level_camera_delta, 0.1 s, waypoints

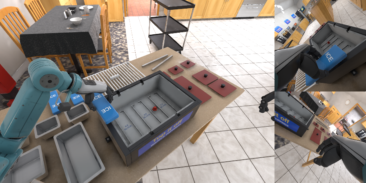R 459 376 259, 0 100 2, -33 -2 94, 20, tips 15 29 124, 24 64 125, 6 64 125. L -139 404 321, 2 100 2, -79 3 -62, 49, tips 15 -15 124, 21 -78 125, 4 -79 125. Base. Head 16 46. Camera 561, 0 72 69, 100 0 0

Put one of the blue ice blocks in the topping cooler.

R500500500500500500501t500499500i500500500m500499500 L550504492500505499485t502467491i500522495m500513497 B500500500 E499500
